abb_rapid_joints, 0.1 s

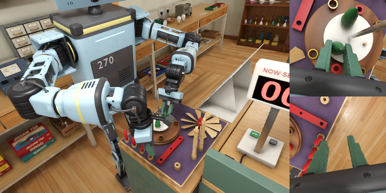R joints 97 37 -92 82 90 -79 2, 547 -208 173, 10 10 -99, 68 -73 -1, 35. L joints 78 31 -87 106 73 -57 -3, 421 10 96, 11 -49 -87, -97 -23 0, 22. Torso joints 516. Base. Camera 846 -459 665, -63 52 -58, 69 71 -10
T_ROB_R: MoveAbsJ [97.1,36.8,-91.9,82.3,89.7,-79.3,2.4], vmax, fine, tool0;
T_ROB_R: g_MoveTo 34.5;
T_ROB_L: MoveAbsJ [78.5,31.4,-87.4,106.0,73.4,-57.4,-2.7], vmax, fine, tool0;
T_ROB_L: g_MoveTo 21.5;
Set_torso [515.8];
Set_base [0.0,0.0,0.0];

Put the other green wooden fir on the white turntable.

T_ROB_L: MoveAbsJ [78.6,31.2,-87.6,106.1,72.9,-57.6,-2.3], vmax, fine, tool0;
T_ROB_L: g_MoveTo 34.5;
Set_base [0.0,0.1,0.0];
